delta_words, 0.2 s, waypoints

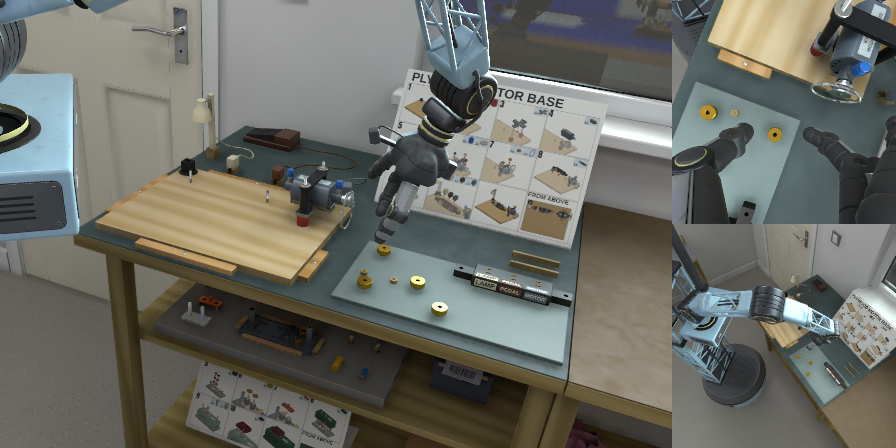R 134 541 1037, -35 93 7, 6 -6 100, 65, tips 0 -53 176, 30 124 157, 0 36 178, -30 122 160. Base. Camera 615, 4 48 88, 100 -8 0

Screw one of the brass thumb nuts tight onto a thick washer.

R right 2 down 6 near 4 tipnear 1 ccw 4 tipright 7 close 14t500511500i500500500m500495500r500503497
